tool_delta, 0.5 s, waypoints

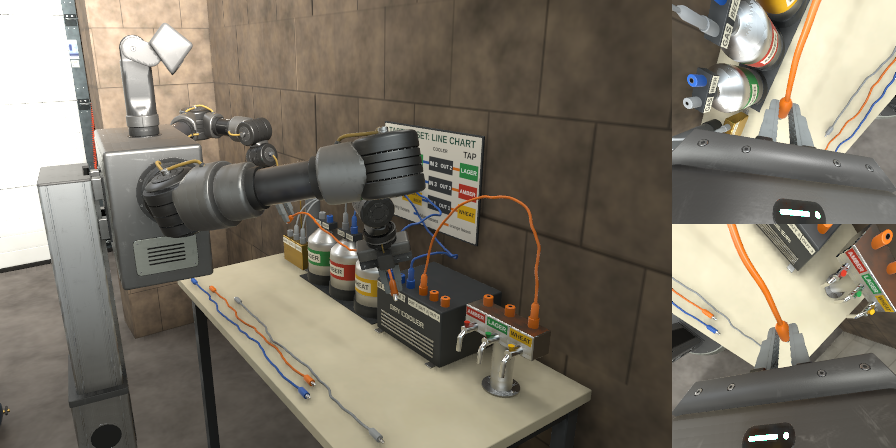R 116 496 1098, 23 95 22, 97 -22 -5, 15. L -160 500 1648, 35 94 3, -66 27 -70, 15. Base. Camera 785, -1 30 95, 100 2 0

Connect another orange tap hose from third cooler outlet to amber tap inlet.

R482704497498526528485 L678429512503526464485 B500500500
